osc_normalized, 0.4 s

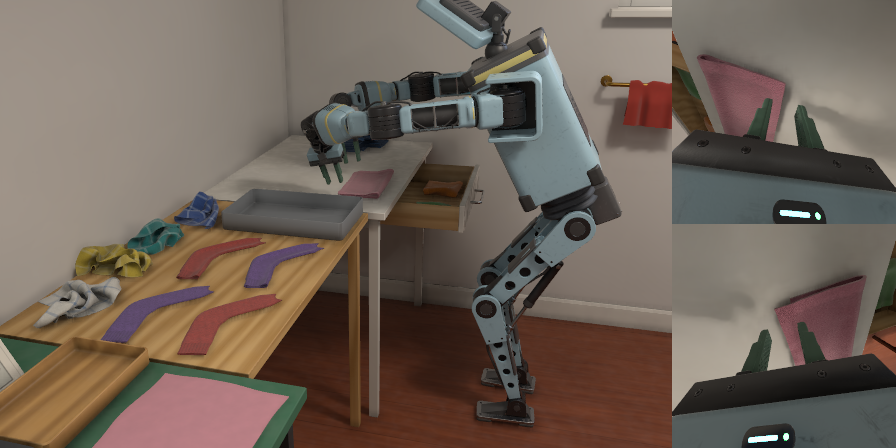R 618 -128 839, -23 10 -97, -97 -1 23, 38. L 611 117 836, -20 -29 -94, 98 1 -21, 33. Base. Camera -17 2142 1489, 28 -89 -36, -96 -29 -2

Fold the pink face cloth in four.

[0.017, -0.041, 0.228, 0.009, -0.321, 0.000, 0.20, 0.030, 0.036, 0.222, 0.007, -0.282, 0.000, 0.35, 0.000, 0.000, 0.000]
